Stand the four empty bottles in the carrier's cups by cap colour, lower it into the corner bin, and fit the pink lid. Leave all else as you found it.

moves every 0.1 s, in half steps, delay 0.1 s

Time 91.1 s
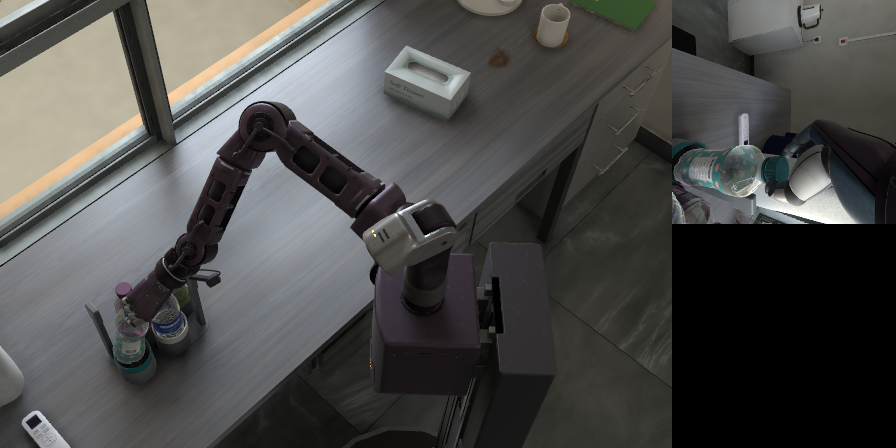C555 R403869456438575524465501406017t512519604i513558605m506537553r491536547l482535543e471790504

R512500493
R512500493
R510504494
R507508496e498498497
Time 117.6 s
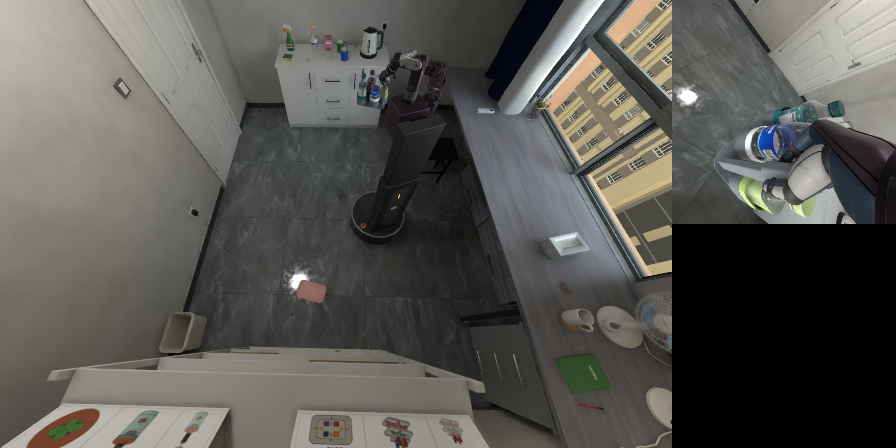C563 R582750656529593524406524523005t516518605i515540604m506533562r492530562l482535543e654708621

B503506509
B505511517
B506517526
B508523535
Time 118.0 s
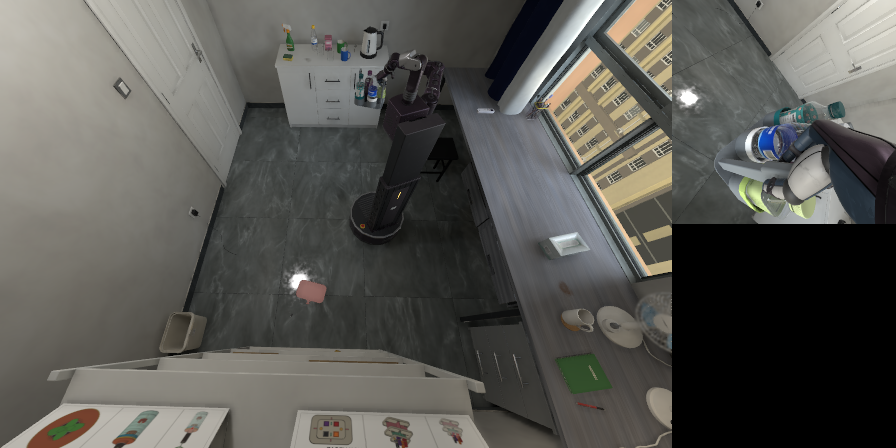C563 R576751656528593525405523520005t516518605i515539604m506533562r492530562l482535543e648708623

B510528543
B512532550
B513537557
B514540563
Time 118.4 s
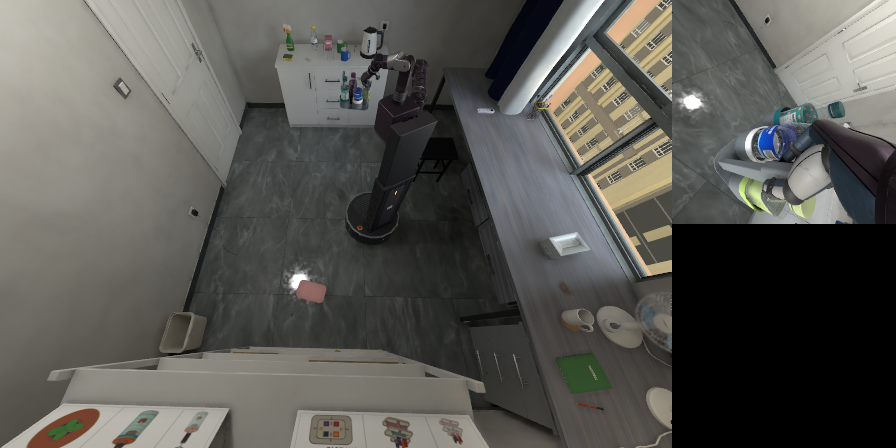C563 R545751651525593528403523508005t516518605i515540604m506533562r492530562l482535543e621708628

B515544569
B516547573
B516550575
B517552579
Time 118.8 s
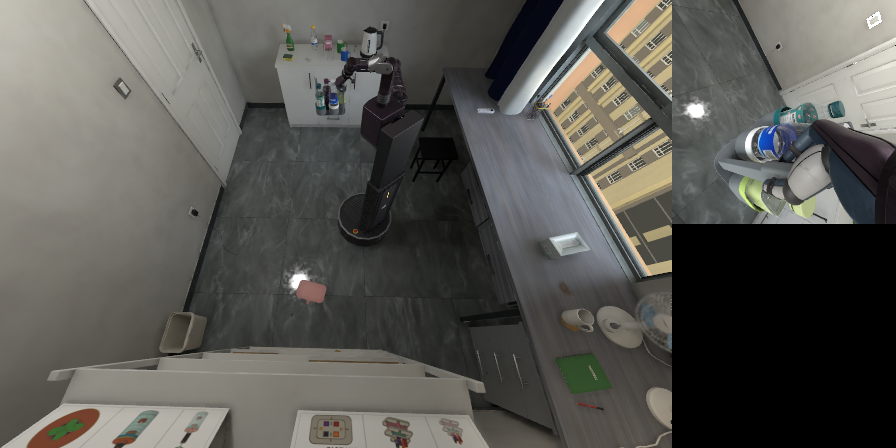C563 R499751637519593533404523488005t516518605i515539604m506533562r492530562l482535543e579708630

B517553581
B517553582
B518553582
B518552581
